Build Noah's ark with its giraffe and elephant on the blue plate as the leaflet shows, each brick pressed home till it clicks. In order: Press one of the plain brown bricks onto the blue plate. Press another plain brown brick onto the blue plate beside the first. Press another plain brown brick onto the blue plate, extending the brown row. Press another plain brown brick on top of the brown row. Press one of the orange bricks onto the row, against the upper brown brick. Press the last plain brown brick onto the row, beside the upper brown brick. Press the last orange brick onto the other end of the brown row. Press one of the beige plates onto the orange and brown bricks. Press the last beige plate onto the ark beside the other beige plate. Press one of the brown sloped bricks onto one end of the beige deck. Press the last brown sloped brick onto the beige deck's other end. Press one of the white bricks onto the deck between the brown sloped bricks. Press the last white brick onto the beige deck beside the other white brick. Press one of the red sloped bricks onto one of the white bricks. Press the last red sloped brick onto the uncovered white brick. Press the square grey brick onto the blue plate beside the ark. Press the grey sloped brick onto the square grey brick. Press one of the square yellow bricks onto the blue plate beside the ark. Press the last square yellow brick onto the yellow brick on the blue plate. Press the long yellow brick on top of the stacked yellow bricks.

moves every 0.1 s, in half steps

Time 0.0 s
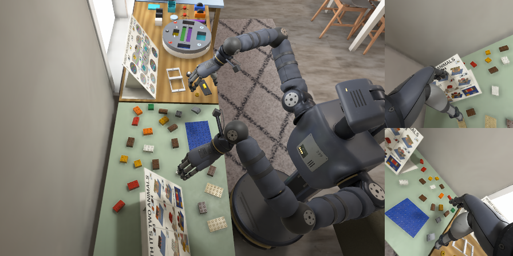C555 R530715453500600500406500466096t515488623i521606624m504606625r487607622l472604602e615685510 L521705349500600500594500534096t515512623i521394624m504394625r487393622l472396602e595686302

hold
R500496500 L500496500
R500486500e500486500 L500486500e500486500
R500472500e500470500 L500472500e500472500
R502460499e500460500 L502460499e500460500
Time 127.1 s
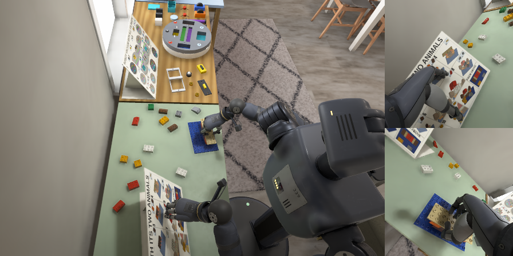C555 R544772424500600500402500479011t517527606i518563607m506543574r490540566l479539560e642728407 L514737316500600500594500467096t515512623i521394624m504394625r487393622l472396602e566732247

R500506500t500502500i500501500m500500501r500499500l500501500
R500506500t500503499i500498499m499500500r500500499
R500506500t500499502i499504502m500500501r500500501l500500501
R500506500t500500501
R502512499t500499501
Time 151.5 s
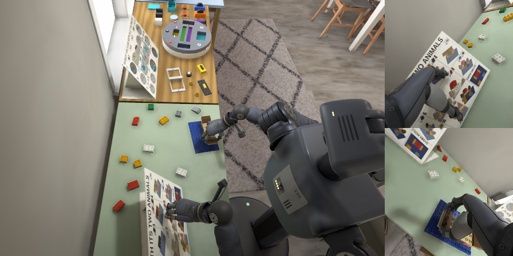C555 R547771416500600501402500478041t515518624i524574625m506574624r490543556l478541551e647723407 L515737316500600500594500467096t515512623i521394624m504394625r487393622l472396602e566732246

R498528510
R498528510499502498500
R499526508
R501520507
R501506502
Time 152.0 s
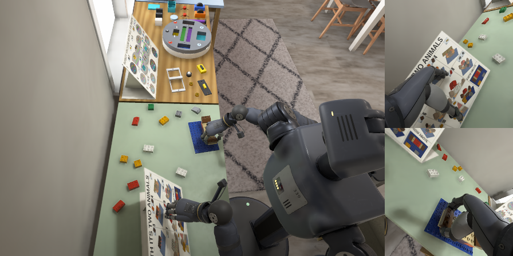C555 R546773416499600500402499479041t515517624i523573625m506573624r490543556l478541551e646724407 L514737316500600500594500467096t515512623i521394624m504394625r487393622l472396602e566732246

R502498499t502529493i499487497m499488497
R503492497t501510499i500495499m500495499
R502488496t500499500i500501500m501500500
R500488497t500498500i500502500m500502500
R500490500t500498500i500503500m500503500
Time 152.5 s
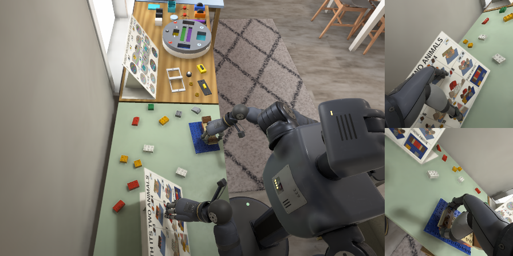C555 R547771416500600500402500479045t515514625i523575625m507575625r490543556l478541551e647723407 L514737316500600500594500467096t515512623i521394624m504394625r487393622l472396602e566732247

R500494500t500497500i500504500m500504500
Rt500493499i500508500m500508500r500500503l500500503
Rt500495499m500506500r500499504l500499503
Rt500498500m500504500r500498507l501498506
R499496498r500499504
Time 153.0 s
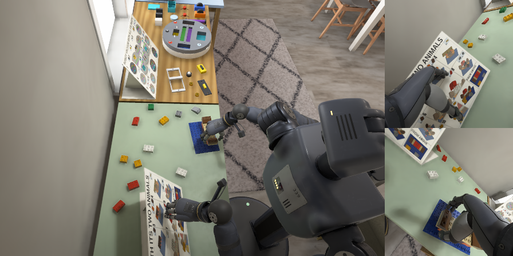C555 R547770416500600500402500479059t515509624i523583625m507583625r490541561l478540556e647723407 L514737316500600500594500467096t515512623i521394624m504394625r487393622l472396602e566732247

R496476495m500501500r500501504l500500503
R492456491500496500500t500506500i500496500m500496500r500499504l500500503
R484452482500478500500i500495500
R475458471500460500500i500495500m500495500e462504557
R470470468500450500500t500504500i500495500m500495500e445520553
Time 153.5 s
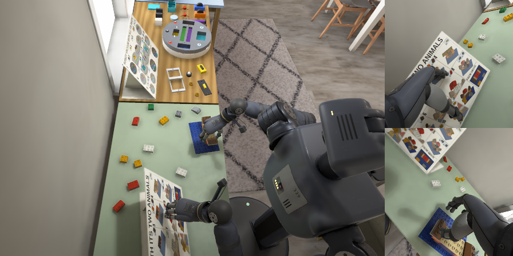C555 R542760411500600500408500460049t515515624i523579625m506579625r490540566l478539560e643722416 L514737316500600500594500467096t515512623i521394624m504394625r487393622l472396602e566732246

R467480465500446500500i500498500m500499500e436518560
R466488463500446500500t501515498i500493499m500494499r500501498l501500498e431506570
R465492462500448500500t500503500i500498500m500499500r500501500l501500500
R465496462499448498500t500513498i500493499m500492499r500500498l501500498
R465500462499448498500t499494501i500502501m500502501r500500501l500500501
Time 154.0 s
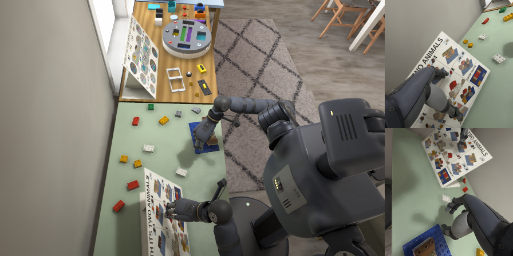C555 R533757401500600501439501421031t516526623i523572625m506572624r490540565l479539558e624724433 L514737316500600500594500467096t515512623i521394624m504394625r487393622l472396602e566732247

R465502462500448500500
R461506457498450501500m500504501
R450512445498466501500i500502500e401492538
R440518433500484500500
R437526430
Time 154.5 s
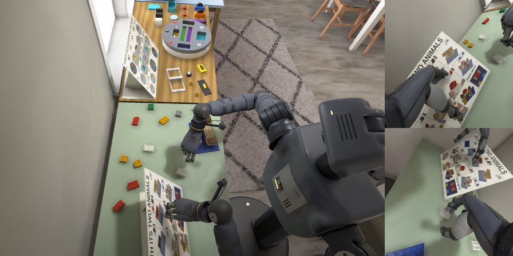C555 R522760389500600501466501406042t515518625i523576626m506576625r490540566l478539560e598723444 L514737316500600500594500467096t515512623i521394624m504394625r487393622l472396602e566732247

R441534435498500501500
R453542448
R469546464
R485542479
R494532490
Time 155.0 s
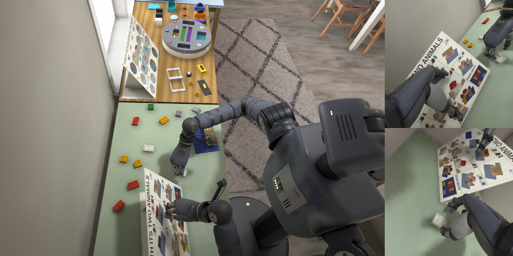C555 R511772377500600500466500406043t515518625i524576626m506576625r490540566l478539560e584729440 L514737316500600500594500467096t515512623i521394624m504394625r487393622l472396602e566732247

R499518496
hold
hold
hold
R497512500
R497524500500502500500
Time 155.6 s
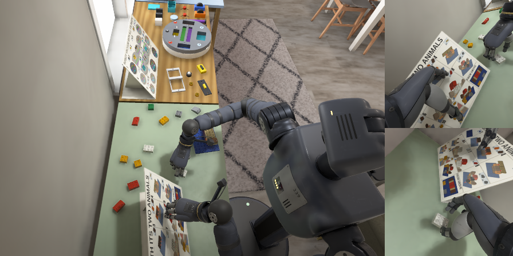C555 R511774376500600500466500406043t515518625i524576626m506576625r490540566l478539560e584730438 L514737316500600500594500467096t515512623i521394624m504394625r487393622l472396602e566732247

R497530500
R500530500
R500524500e508512488
R500518500t500506500i500495500m500495500
R500510500i500494500
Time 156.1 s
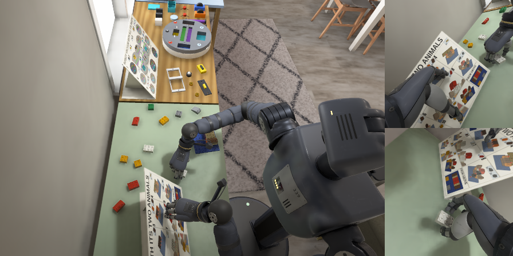C555 R510781376500600500465500406041t515519625i524575626m506575625r490540566l478539560e586733436 L514737316500600500594500467096t515512623i521394624m504394625r487393622l472396602e566732246

R500506500t500506500m500495500
Rt500505500i500494500m500495500
Rt500505500i500494500m500495500
Rt500500499i500494500m500494500
Rt501505499i500498499m500498499
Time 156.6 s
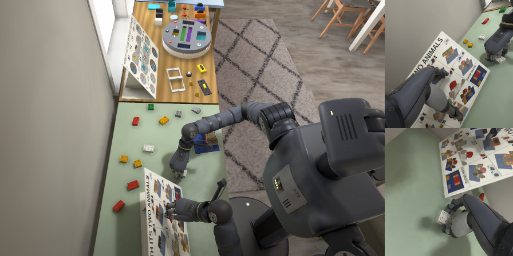C555 R510782376500600500465500406029t515524625i524567626m507568626r490540566l478539560e586733436 L514737316500600500594500467096t515512623i521394624m504394625r487393622l472396602e566732246

Rt501514497i499496498m500496498r500500498l501500498
Rt502522495i499494498m499494497r500500497
Rt502520494i499491498m499492497l501500497
Rt502519494i499489497m499490496r500500497
R502494499r500500497l501500498
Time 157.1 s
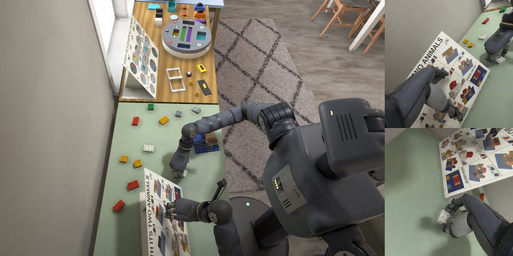C555 R510782376500600500465500406026t515527624i524568626m506568625r490540563l479539557e586733436 L514737316500600500594500467096t515512623i521394624m504394625r487393622l472396602e566732246

R504474505l500500498
R509450513500498500500m500491497r500500497l500500498
R524434534500490500500
R537428555500482500500r500501497l500501498
R549436572500474500500e537446542
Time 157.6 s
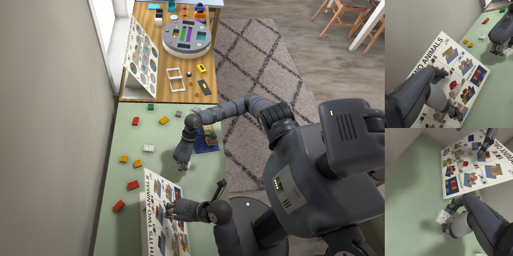C555 R515769383499600500471500404026t515526624i524567625m506568625r490540559l479540554e589725443 L514737316500600500594500467096t515512623i521394624m504394625r487393622l472396602e566732246

R555450579502470499500e546454532
R559462584502470499500t501519495r500501498l500501498
R559470587502470499500
R560478591502468499500
R561484593502468499500r499501499l500501499
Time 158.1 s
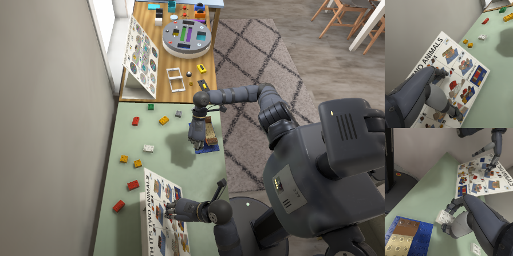C555 R530758406499600501499501400026t515526624i524567625m506568625r490542556l478541551e603714449 L514737316500600500594500467096t515512623i521394624m504394625r487393622l472396602e566732246

R561494590500470500500
R559506587500472500500
R549524572502478499500
R534538552502486499500
R520542530
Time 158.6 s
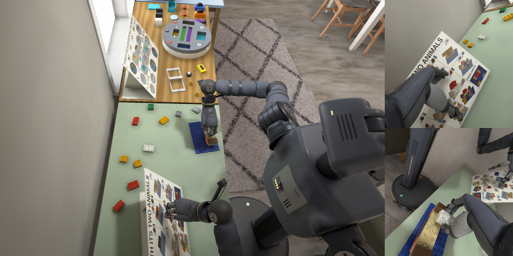C555 R543762426498600500521501402026t515526624i524567625m506568625r489542556l478542551e613711448 L514737316500600500594500467096t515512623i521394624m504394625r487393622l472396602e566732246

R509536513
R503520503502500499500
hold
R500500500
hold
hold
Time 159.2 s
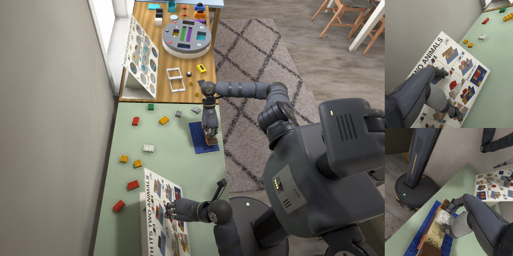C555 R544766427499600501521501402026t515526624i524567625m506568625r489542556l478542551e613711448 L514737316500600500594500467096t515512623i521394624m504394625r487393622l472396602e566732246

R500502500499502498500
R500506500
R502508499500502497500
R502508499t503520494r500501500
R500506500500500500500
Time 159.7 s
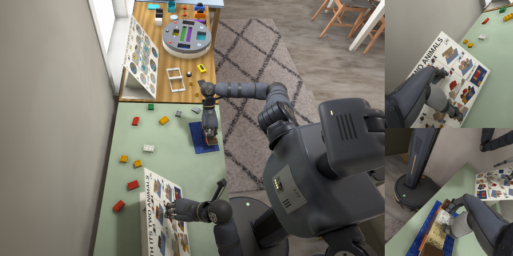C555 R545768427500600501520500402026t515526624i524567625m506568625r489542556l478542551e613712448 L514737316500600500594500467096t515512623i521394624m504394625r487393622l472396602e566732246

R500504500
R500504500
hold
R500502500
hold
Rt503523493i498488497m499489496
R500510500t504531488i498484495m499485494
R500516500t504532488i498483495
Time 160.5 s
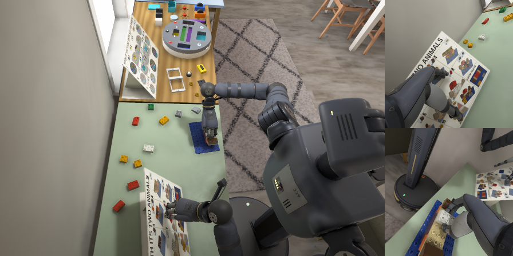C555 R545769427500600500520500402026t515526624i524567625m506567625r490543556l478542551e613712447 L514737316500600500594500467096t515512623i521394624m504394625r487393622l472396602e566732246

R500522500t504533487
R500526500t504532488
R500526500
R500526500
hold
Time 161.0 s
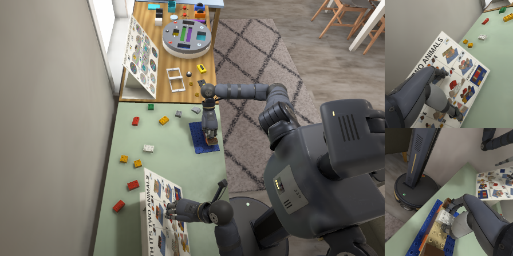C555 R545770427499600501520501402025t515526624i524566625m506567624r490543556l478542551e612712447 L515737316500600500594500467096t515512623i521394624m504394625r487393622l472396602e566732246

hold
R500518503
R500510503t502525492i498488497m500489497
R501504502t501509498i499496499m500496499
R500500500t500499500i500501500m500501500
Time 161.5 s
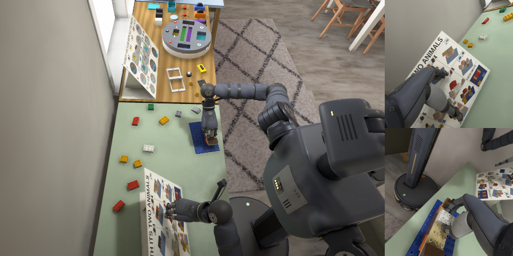C555 R545770427500600501520501402027t515525624i524567625m506567624r490543556l478542551e613713447 L514737316500600500594500467096t515512623i521394624m504394625r487393622l472396602e566732246

R500498500t500498500i500502500m500502500
R500496500t500497500i500503500m500503500
Rt500496500i500503500m500503500
R500498500t500493500i500506500m500507500r500498503l501498503
Rt500495500m500505500r501497504l501497505
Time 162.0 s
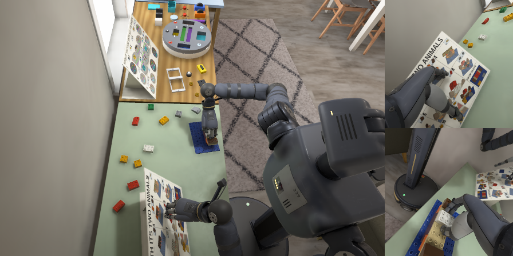C555 R545769427500600500520500402036t515520624i524572625m506572624r490543556l478542551e613712447 L514737316500600500594500467096t515512623i521394624m504394625r487393622l472396602e566732246

Ri500504500m500503501r500499505l500499503
Rm500501501r500499503l500499505
Re500520487
Rr500500502l501499504e499544472
Rr500500502e496556461
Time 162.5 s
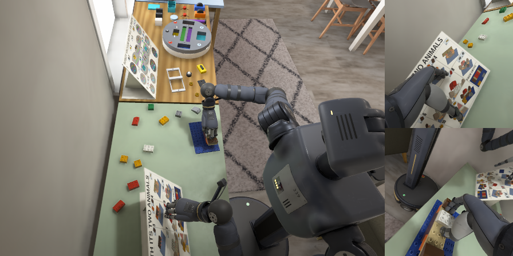C555 R545769427500600500520500402043t515517624i524576625m507576625r490540562l478539558e613717444 L514737316500600500594500467096t515512623i521394624m504394625r487393622l472396602e566732246

Rr500500502e493558458
Rr500500502e492542470
Rt500501500r500500502
Rr500500502
hold
hold
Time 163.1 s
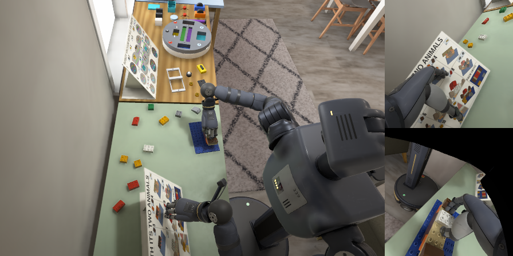C555 R545769427500600500520500402043t515518624i524576625m507576625r490540565l479539559e612725438 L514737316500600500594500467096t515512623i521394624m504394625r487393622l472396602e566732247

R496476501e499476520
R487450503500504500500t500496500i500504500m500504500e494448542
R463438506500516500500t500492500i500508500m500508500e482438553
R438444508500532500500e467460539
R424462510500544500500
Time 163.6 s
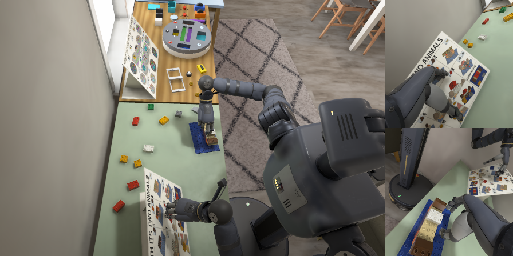C555 R539759428500600501512501401053t515513624i524581625m507581626r490540566l479539559e608715447 L514737316500600500594500467096t515512623i521394624m504394625r487393622l472396602e566732246

R420482511498552501500
R418496512498554501500
R418504509500554500500
R419506504500554500500
R419508498501556502500
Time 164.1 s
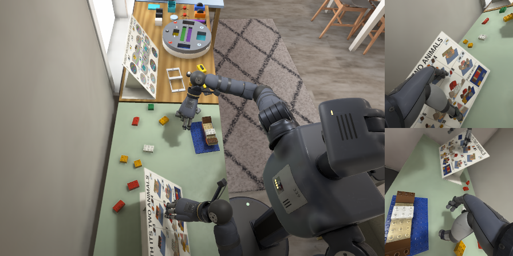C555 R517756431501600500465500406058t515510624i524583625m507584625r490540566l479539559e598718448 L514737316500600500594500467096t515512623i521394624m504394625r487393622l472396602e566732246

R418508491501556502500
R420508484501554502500
R423508474501554502500
R424508467501554502500
R429508461501554502500
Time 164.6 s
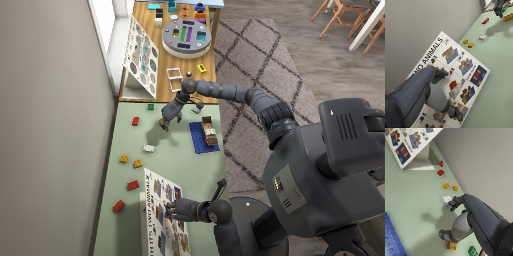C555 R494758426501600500421501439058t515510624i524583625m507584625r490540566l479539559e589721446 L514737316500600500594500467096t515512623i521394624m504394625r487393622l472396602e566732246

R432510455501556502500
R434510448501556502500
R436512447500554503500
R439520447500554503500
R441530450501552502500
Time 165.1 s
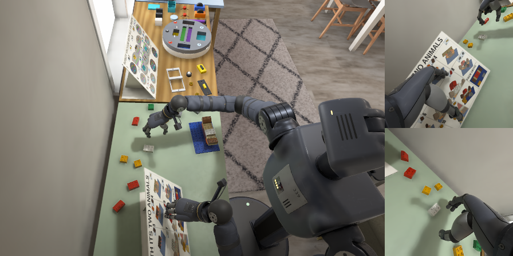C555 R478761415501600499402501480058t515510624i524583625m507584625r490540566l479539559e575729438 L514737316500600500594500467096t515512623i521394624m504394625r487393622l472396602e566732246

R451540458501540502500
R464546468501526502500
R482544482501514502500
R492534494
R499518498
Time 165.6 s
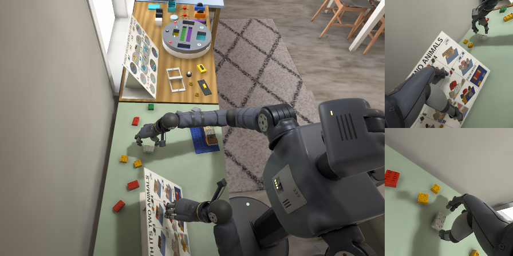C555 R468772406500600500400500508058t515510624i524583625m507584625r490540566l479539559e568737427 L514737316500600500594500467096t515512623i521394624m504394625r487393622l472396602e566732246

hold
hold
hold
R500514500
R498526501499500498500
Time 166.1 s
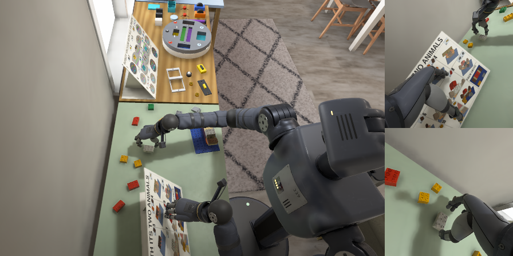C555 R468774406500600500400500508058t515510624i524583625m507584625r490540566l479539559e569737427 L514737316500600500594500467096t515512623i521394624m504394625r487393622l472396602e566732246

R500532500
R500530500
R500528500
R500520500t500506500i500496500m500496500
R502510499i500495500m500495500
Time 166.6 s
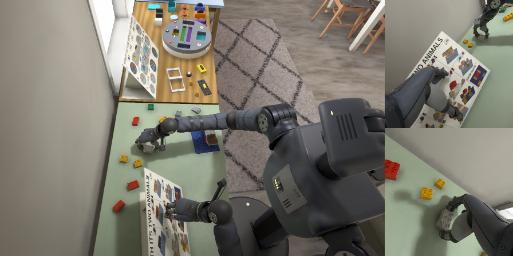C555 R468782406501600500400501508054t515513624i524582625m507582626r490540566l479539559e569739425 L514737316500600500594500467096t515512623i521394624m504394625r487393622l472396602e566732246

R502504499t500506500i500495500m500495500
R500502500t500504500i500495500m500495500
Rt500504500i500495500m500495500
Ri500495500m500495500
Ri499499500m500498500
Rt501511498i499496499m500496498r500500498l500500499
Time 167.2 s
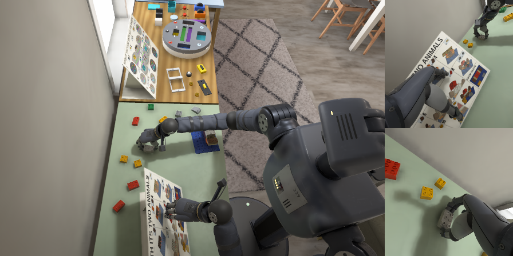C555 R468782406501600500400501508045t515516624i524576626m507576626r490540566l479539559e570739425 L514737316500600500594500467096t515512623i521394624m504394625r487393622l472396602e566732246

Rt501518497i499493499m499493498r500500497l501500497
Rt501519496i499492498m499492497
Rt501519496i499490498m500490497r500500497
R503496500r500500497l501501498
R511478504m500490498l500500498
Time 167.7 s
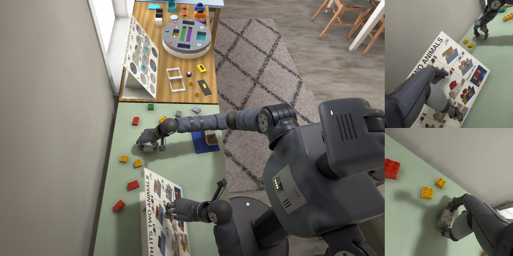C555 R468782406501600500400501508042t515518624i523576625m507576625r490540562l479539556e570739425 L514737316500600500594500467096t515512623i521394624m504394625r487393622l472396602e566732246

R523456509r500500497l500500498
R545442519l500500498
R566438528
R579440530r500501498l500501498
R584446530
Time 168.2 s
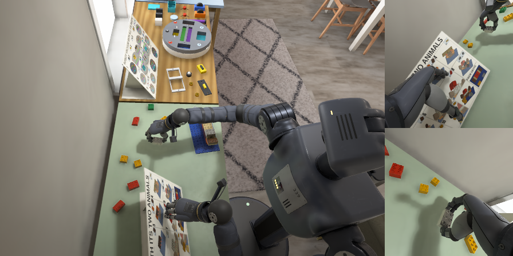C555 R481768412500600500400500508042t515518624i523576625m506576625r490540558l479540553e581734434 L514737316500600500594500467096t515512623i521394624m504394625r487393622l472396602e566732246

R586450532
R581454533r500501499l500501499
R573462530
R561470524
R544478517r499501499l500501499
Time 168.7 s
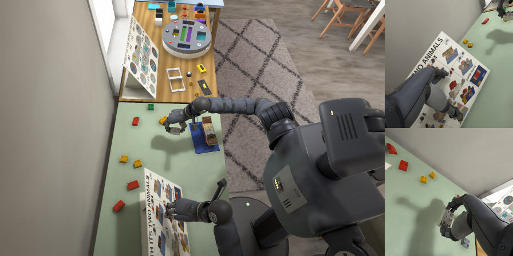C555 R500757419500600500400500508042t515518624i523576625m506576625r490541557l478541551e601728439 L514737316500600500594500467096t515512623i521394624m504394625r487393622l472396602e566732246

R529486512
R515494505
hold
hold
R500500500
hold
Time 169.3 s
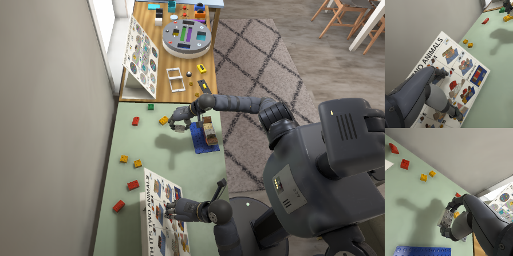C555 R506755421501600500400501508042t515518624i523576625m506576625r490542556l478542551e604727439 L514737316500600500594500467096t515512623i521394624m504394625r487393622l472396602e566732246

Re499524477
Re494548453
Re489556441
R500500500e486552441
Re488536458
